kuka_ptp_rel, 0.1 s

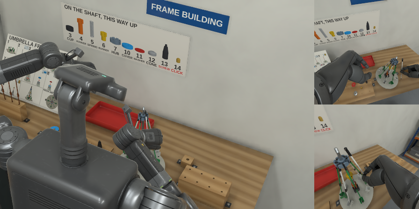R joints 43 3 -58 106 -15 -105 114, 504 31 210, 50 36 -78, 63 -78 5, 0, tips 15 37 124, 16 53 126, 7 44 64, -10 42 57, -22 41 52. L joints 101 73 -84 113 88 -57 58, 489 254 380, 4 -50 -86, -100 -8 0, 6, tips 15 -32 124, 15 -62 126, 6 -44 74, -10 -40 66, -22 -39 60. Torso joints 276. Base. Camera -572 -457 1247, 74 32 -59, 44 -90 6

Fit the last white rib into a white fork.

R: PTP_REL {A1 0.05, A2 -0.24, A3 -0.02, A4 -0.62, A5 -0.06, A6 0.38, A7 0.10}
L: GRIP(5.7)
